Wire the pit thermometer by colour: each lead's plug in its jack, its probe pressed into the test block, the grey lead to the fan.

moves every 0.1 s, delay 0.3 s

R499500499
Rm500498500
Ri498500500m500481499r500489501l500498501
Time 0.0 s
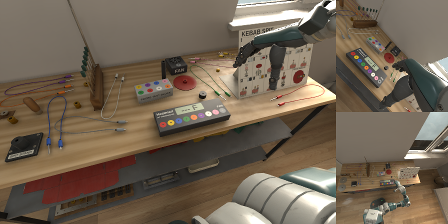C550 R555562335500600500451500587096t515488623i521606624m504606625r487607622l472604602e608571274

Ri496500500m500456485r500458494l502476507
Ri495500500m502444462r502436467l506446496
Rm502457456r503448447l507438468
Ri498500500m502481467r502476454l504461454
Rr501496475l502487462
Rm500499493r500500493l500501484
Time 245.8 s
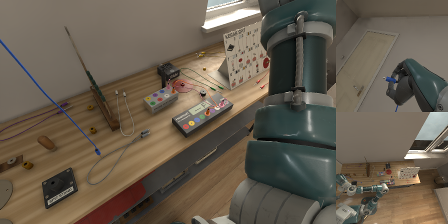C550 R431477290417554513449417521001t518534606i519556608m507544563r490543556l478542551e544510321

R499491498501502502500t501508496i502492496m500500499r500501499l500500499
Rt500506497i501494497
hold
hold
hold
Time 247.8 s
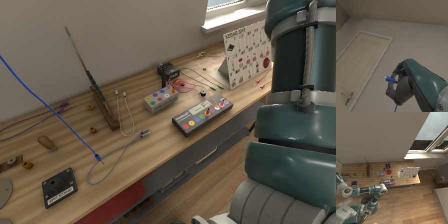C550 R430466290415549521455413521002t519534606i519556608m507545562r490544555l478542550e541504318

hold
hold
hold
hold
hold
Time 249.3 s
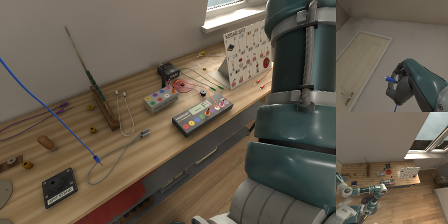C550 R430466290415549521455413522002t519534606i519556608m507545562r490544555l478542550e541504318

hold
hold
hold
hold
hold
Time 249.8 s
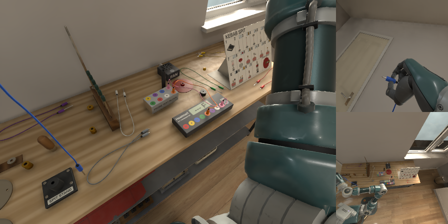C550 R430466290415549521455413522002t519534606i519556608m507545562r490544555l478542550e541504318

hold
hold
hold
hold
hold
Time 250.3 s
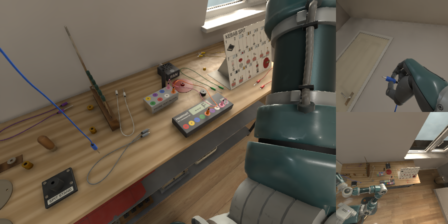C550 R430466290415549521455413522002t519534606i519556608m507545562r490544555l478542550e541504318

hold
hold
hold
hold
Rt499506497i502493496
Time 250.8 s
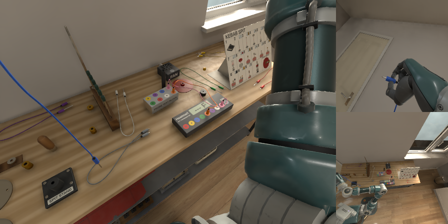C550 R430466290415549521455413522002t519534606i519556608m507545562r490544555l478542550e541504318

hold
hold
hold
hold
hold
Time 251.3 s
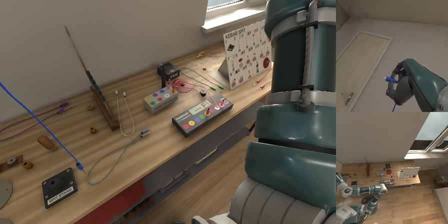C550 R430466290415549521455413522002t518534606i520556608m507545562r490544555l478542550e541504318

hold
hold
hold
hold
hold
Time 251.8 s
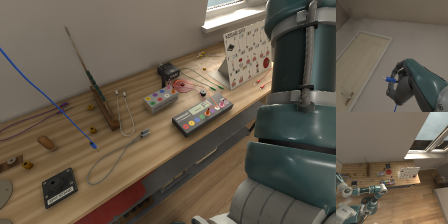C550 R430466290415549521455413522002t518534606i520556608m507545562r490544555l478542550e541504318

hold
hold
hold
hold
hold
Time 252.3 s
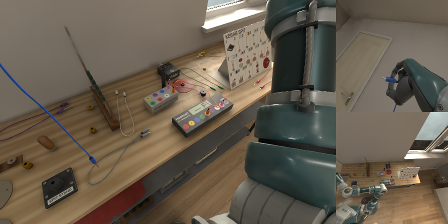C550 R430466290415549521455413522002t518534606i520556608m507545562r490544555l478542550e541504318

hold
hold
hold
R501500499
R503501500
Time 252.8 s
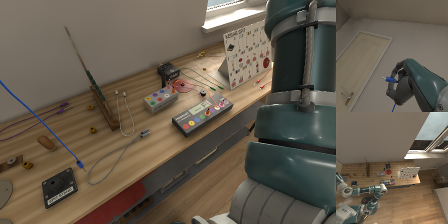C550 R430466290415549521455413522002t518534606i520556608m507545562r490544555l478542550e541504318

R505503502500501499500
R507504504
R509505507500502500500t501506497i500493496
R512507508
R513509510500502500500
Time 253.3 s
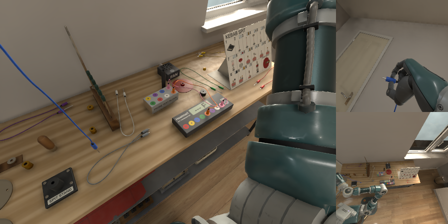C550 R431467291416549521455414522002t518534606i520556608m507545562r490544555l478542550e543505318

R515511511
R516515512500502499500
R517518512500503499500
R517519513500503499500
R518520513500503499500e526518500
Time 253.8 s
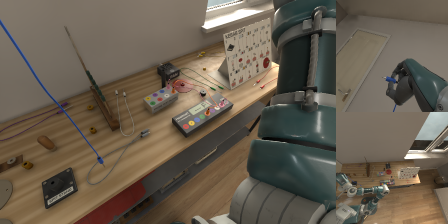C550 R437471296416549524456414523002t518534606i519556608m507545562r490544555l478542550e549509320

R518521514e527519499
R518521514500503499500
R517520513500503499500
R516520512500503499500
R515518510500502499500
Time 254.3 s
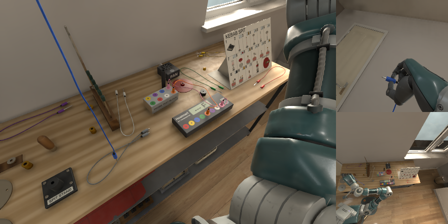C550 R447482305418550528456414526002t518534606i519556608m507545562r490544555l478542550e563520320

R513517509499502499500
R510516506
R507515505500501499500
R505513503500501499500
R504511502
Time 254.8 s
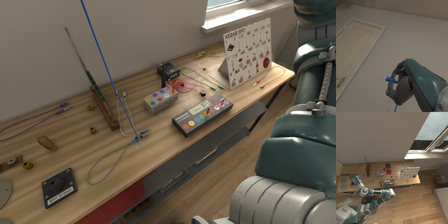C550 R455490310420551531456415528002t518534606i519556608m507545562r490544555l478542550e570527319

R503508500500501499500
R502505500
hold
hold
R499500498
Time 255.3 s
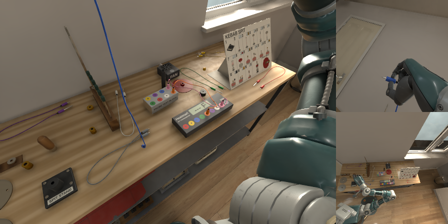C550 R458497313421552532456415529002t518534606i519556608m507545562r490544555l478542550e575532318

hold
hold
hold
hold
hold
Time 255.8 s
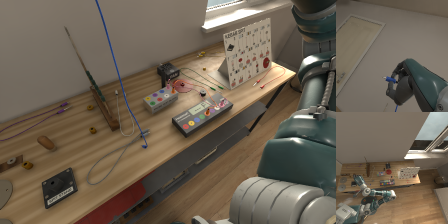C550 R458498313421553532455415529002t518534606i519556608m507545562r490544555l478542550e575532318

hold
hold
hold
hold
hold
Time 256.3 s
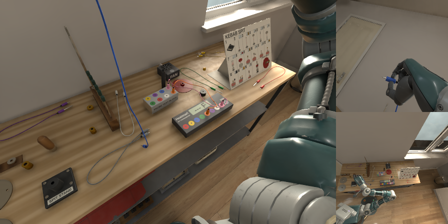C550 R458498313421553532455415529002t518534606i519556608m507545562r490544555l478542550e575532318

hold
R502500501500501499500
R506500504500502499500
R512500510500504497500
R518500515500505496500
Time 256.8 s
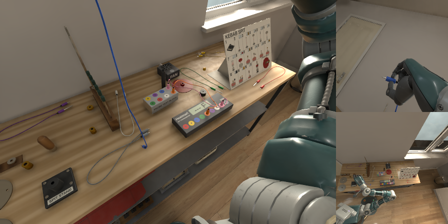C550 R458498313421553532455415529002t518534606i519556608m507545562r490544555l478542550e576532318

R523501520500507494500e519506488
R528502525500509493500e520507486
R530505531499510491500
R530510536499511489500
R527516540500512488500
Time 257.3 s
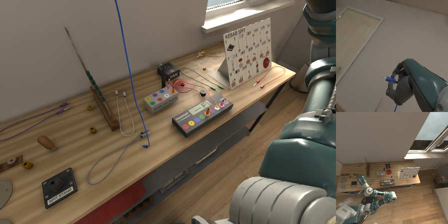C550 R465498320427557537453418533002t518534606i519556608m507545562r490544555l478542550e580534315

R524522540500513488500
R518528540500513488500
R513532538500513488500
R507530531500510489500
R503526524500508491500t500507497
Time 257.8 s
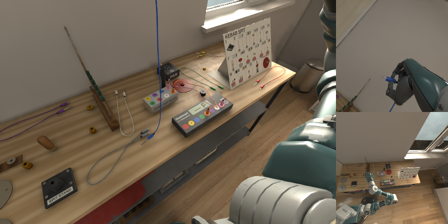C550 R480505339446569549447427543002t518534606i519556608m507545562r490544555l478542550e586538310

R501523519500506493500
R501523518500506494500t500506497e501501499
R501523518500506494500e501502500
R502523518500506493500
R502524518500506493500
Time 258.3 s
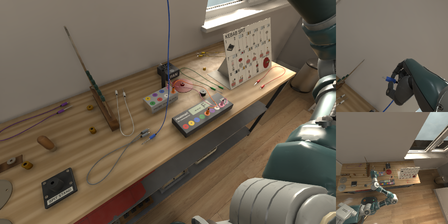C550 R486521356469577556443438554002t518534607i519556608m507545562r490544555l478542550e586541311

R502524518500506493500
R503523517500506493500
R504524516500505493500
R505524516500505494500
R506524516500505494500
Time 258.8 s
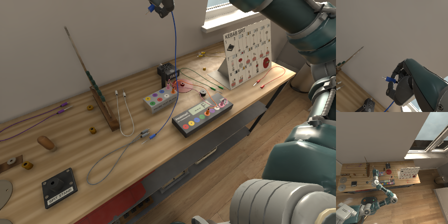C550 R487532365482579558442444559002t518534607i519556608m507545562r490544555l478542550e585542312

R507524516500506493500
R507524514500505493500
R508525513500505493500
R509525513500505493500
R511524512500505493500
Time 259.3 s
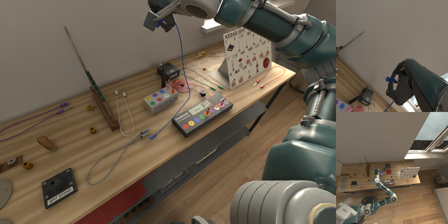C550 R491544374496581558442451565002t518534607i519556608m507545562r490544555l478542550e584545314

R511524511500505493500e501502499
R512525510499505493500
R512527510499505492500
R518535510499506490500
R524545509499508488500
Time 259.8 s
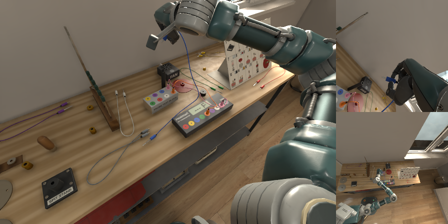C550 R497558382513581557442459571002t518534607i519556608m507545562r490544555l478542550e584547314

R528550503499508486500
R528550496499508486500
R528548488498508486500
R527546483498508486500
R521538480498506488500
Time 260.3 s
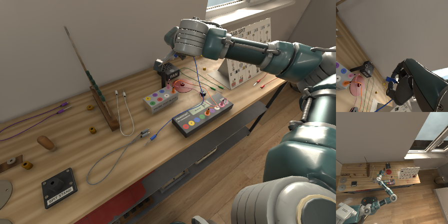C550 R509579386535578552444472578002t518534607i519556608m507545562r490544555l478542550e585552313

R515528480498504491500t501508496i502492495e503503498
R512522481498503493500t501507496i502493496e502502499
R512522481499504492500i501493496e501502500
R515528476498504491500t500506497
R517533471498504490500t500507497
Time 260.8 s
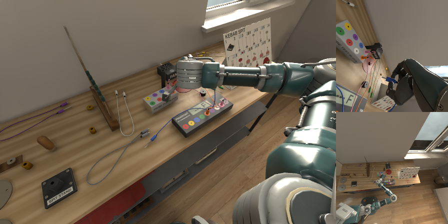C550 R520597378553571546449484584002t518534607i519556608m507545562r490544555l478542550e587555312

R517536469497504490500t500506497i501494497
R515535473498504491500
R512531479498503493500t501508496i502492496
R509529484499502495500t501507496i502493496
R506525489499501497500i501493496
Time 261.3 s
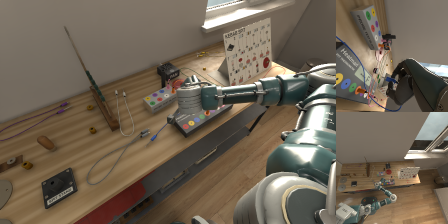C550 R528612366566564539453495588002t518534607i519556608m507545562r490544555l478542550e587558312

R504521495t500506497
R502516498
R501513499
R500509499e497500502
R500506500
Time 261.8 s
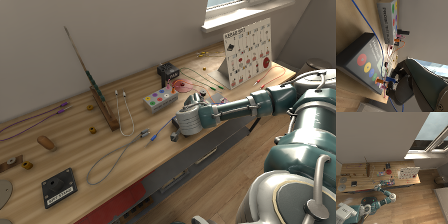C550 R533626359572559536455500590002t518534606i519556608m507545562r490544555l478542550e585563313

R500502500
hold
hold
hold
hold
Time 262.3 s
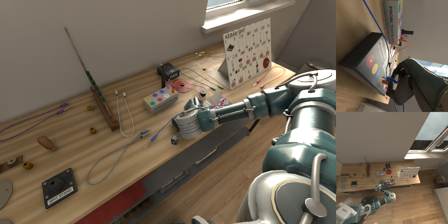C550 R533631360572559536455500589002t518534606i519556608m507545562r490544555l478542550e584563314

hold
R500499499
R500498499
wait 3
R499501500
R499503500
R498504500
R498504499
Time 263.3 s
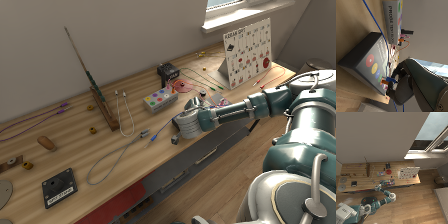C550 R533630360572559536455500589002t518534606i519556608m507545562r490544555l478542550e584563314

R497504499501500500500
R498504499
R498503499
hold
R499501498
